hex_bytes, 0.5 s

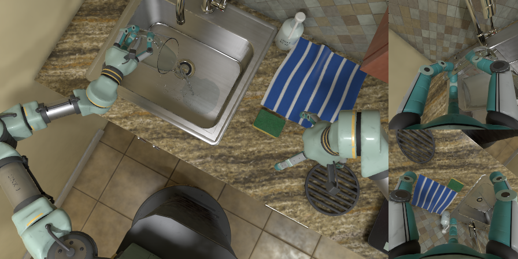R 266 729 70, 0 100 0, -88 0 47, 142, tips 0 -82 147, 71 41 147, -71 41 147. L -176 855 435, 38 17 91, 92 7 -40, 29, tips 0 40 147, 5 -4 143, -18 -10 147. Camera 1042, -1 99 16, 100 1 0

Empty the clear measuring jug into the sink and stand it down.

8008008008008008000008008008008008008008008008008A39BF7B0888859AE0E898007E17ED8008008008527E67E6
